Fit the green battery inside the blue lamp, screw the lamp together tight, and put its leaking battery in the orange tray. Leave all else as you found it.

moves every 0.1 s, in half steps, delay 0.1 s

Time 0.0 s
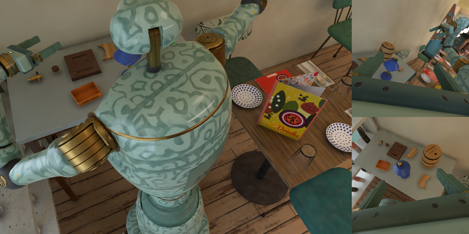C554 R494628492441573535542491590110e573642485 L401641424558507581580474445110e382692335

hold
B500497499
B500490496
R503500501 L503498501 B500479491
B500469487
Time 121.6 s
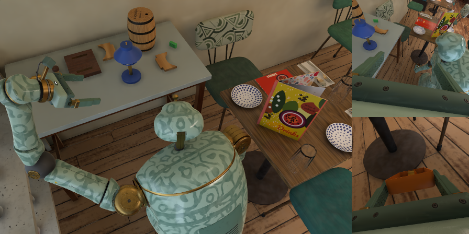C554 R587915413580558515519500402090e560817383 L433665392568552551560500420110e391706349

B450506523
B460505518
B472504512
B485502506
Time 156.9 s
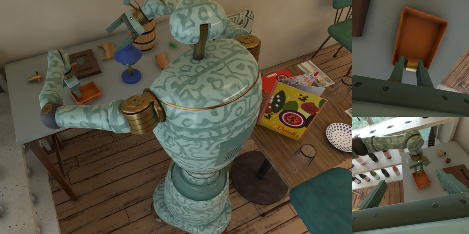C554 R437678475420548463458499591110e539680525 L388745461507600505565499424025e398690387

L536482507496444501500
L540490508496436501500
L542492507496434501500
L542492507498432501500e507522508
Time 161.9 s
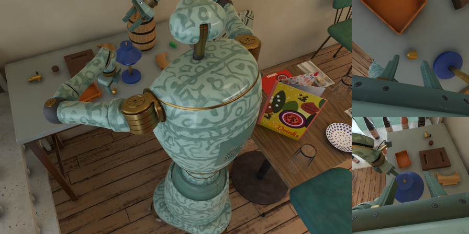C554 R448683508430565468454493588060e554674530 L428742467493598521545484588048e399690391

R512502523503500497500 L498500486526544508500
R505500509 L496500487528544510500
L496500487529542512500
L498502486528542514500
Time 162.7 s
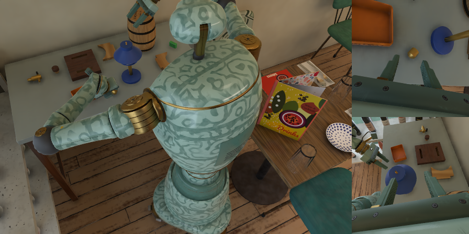C554 R451684514432567470453492588060e556672530 L426742462503581559590472534048e399692362

L496504487530536522500
L499502484531534524500
L500500481531532524500
L504498480531530524500
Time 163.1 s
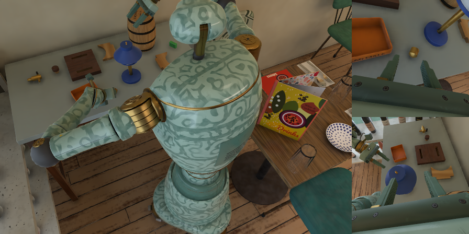C554 R451684514432567470453492588060e556672530 L425743459509568573598483504048e401690351

L505498484525524519500
L506498487517518513500
L504498492509510508500
hold
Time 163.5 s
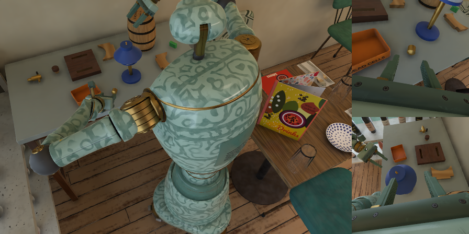C554 R451684514432567470453492588060e556672530 L425743456514555582599497485048e404688344

hold
hold
hold
L504506511
L506514525
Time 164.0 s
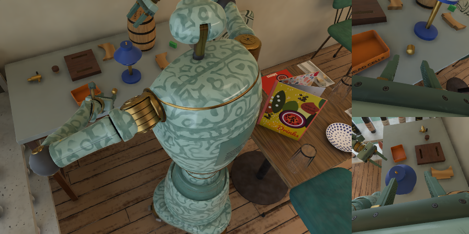C554 R451684514433567470453492588060e556672530 L426743455515554583599499483048e404687343

L507526542502498499500
L509534554
L511534551501498502500e506560544
L509526541e511554534
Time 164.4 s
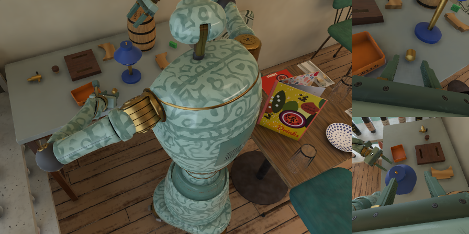C554 R451684514433567470453492588060e556672530 L427749465514553583599499484048e403695351

L506516525
L502510514
L500504506
hold
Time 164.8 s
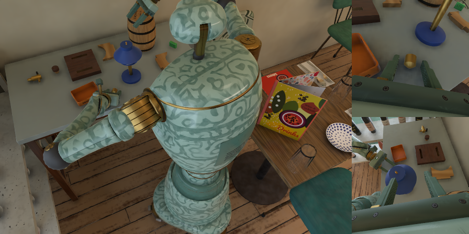C554 R451684514433567470453492588060e556672530 L428753470514554583599500484048e405703356

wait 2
L502498499500500500460
L502498499500500500460
L500500500500500500460
L499500498500500500490
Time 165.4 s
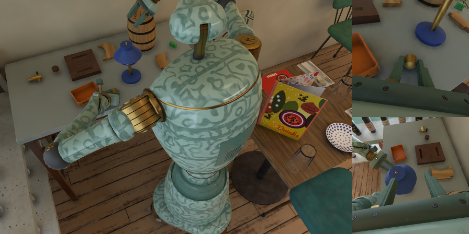C554 R451684514433567470453492588060e556672530 L428752470514554583599500484025e405703356

L499496498500500500490
L500492500500500500490
L503478501
L506462500501504504500
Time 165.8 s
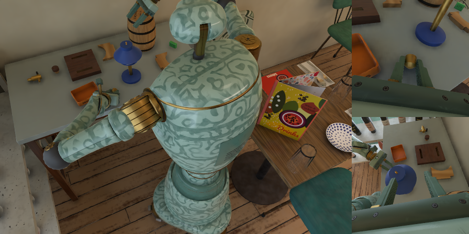C554 R451684514433567470453492588060e556672530 L428752470514554583599500484025e405703356

L516452503500512513500
L528450508500524525500
L542456512501538535500
L551464513500546544500
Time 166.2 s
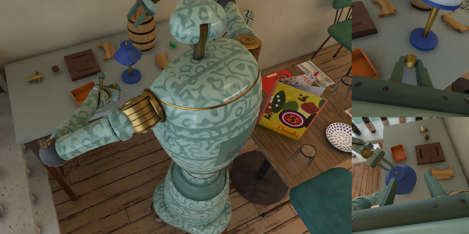C554 R451683514432567470453492588060e556672530 L431743471516555582597509476025e402699358

L555472514500550551500
L557478515500552552500e480468559
L557482515500554552500
L555484514500554551500
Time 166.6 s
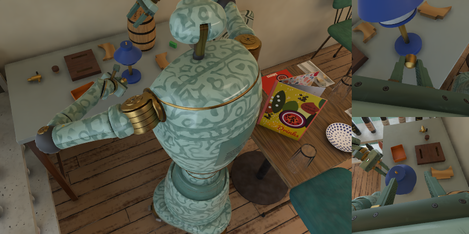C554 R451684514433567470453492588060e556672530 L442737474523561576574539445025e398693368

L555488514500552551500
L555490514500552552500
L555494514500552552500
L553498514500552552500
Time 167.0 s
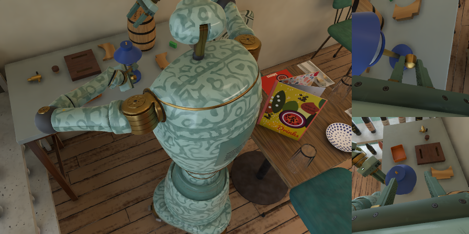C554 R451683514433567470453492588060e556672530 L453735477526571566529559425025e396686383

L553502514500552552500e513450590
L553502514500552551500
L551506515500552551500
L551510515500552552500
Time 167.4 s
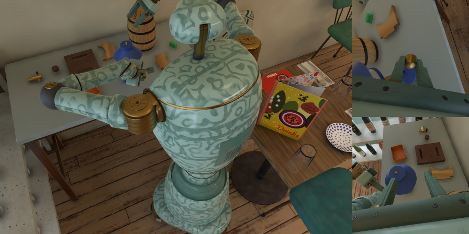C554 R451683514433567470453492588060e556672530 L464735480521579557477561424025e399676401

L551512515502552552500
L551514515500552551500
L551518515500552551500
L549522515500552552500
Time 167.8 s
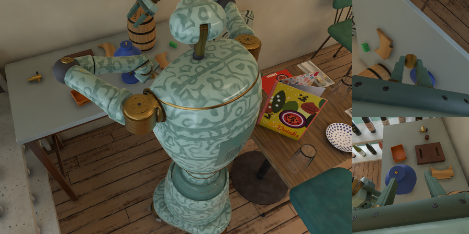C554 R451684514433567470453492588060e556672530 L474738483511585552430543443025e409666421

L547522516502550550500
L545522515500546546500
L537520511500538538500
L528514508500526525500
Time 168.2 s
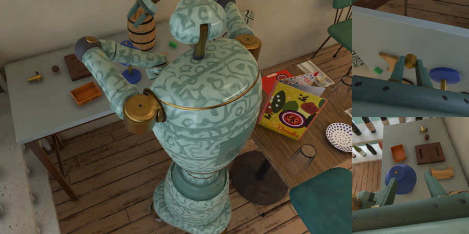C554 R451684514433567470453492588060e556672530 L484743487498586550404513474025e427658438

L516506503501516515500
L504502501
hold
hold
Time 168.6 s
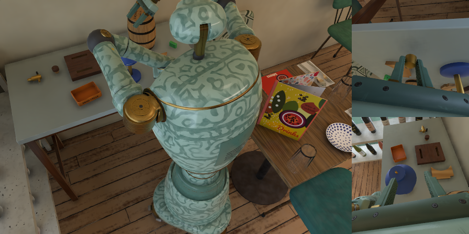C554 R451684514433567470453492588060e556672530 L488745488493586551401500487025e435656442

hold
L501510497
L501524497
L501532497
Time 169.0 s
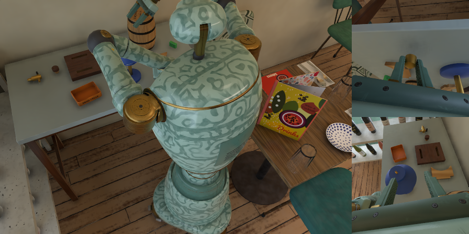C554 R451684514432567470453492588060e556672530 L488747488494586551401500487025e435657443

L499532498
L499524498
L500514500
hold
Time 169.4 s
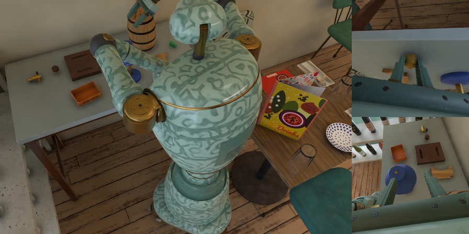C554 R451684514433567470453492588060e556672530 L488753488494586551401500487025e435661444

hold
hold
L501504497500500500540
L501504497500500500540
L502502499500500500540
